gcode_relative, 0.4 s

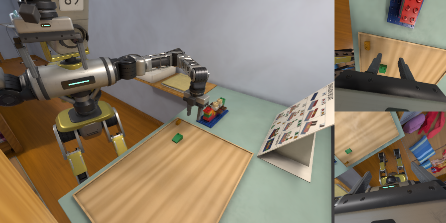R 271 -44 409, 0 0 -100, 0 -100 0, 110. L 325 429 103, -1 0 -100, 97 24 0, 46. Base. Camera 793 -50 563, -69 47 -56, 56 83 1

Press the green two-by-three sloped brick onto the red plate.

T2 G91 G1 X9.8 Y-78.3 Z-27.1 A0.3 B0.0 C-0.5 S45.7
